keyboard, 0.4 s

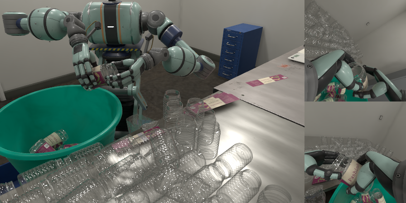R -207 368 806, 37 92 -10, -3 -9 -100, 75, tips 15 2 124, 21 91 125, 4 92 125, -12 93 122. L -159 342 810, -99 5 -12, -12 -21 97, 63, tips 15 -9 124, 21 -86 125, 4 -87 125, -13 -81 122. Camera 1353, -1 50 87, 100 2 0

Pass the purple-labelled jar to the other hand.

R> d1 f2 x29 thumb 0 -1 0 index 0 -14 0 middle 0 -14 0 ring 0 -14 0 L> x15
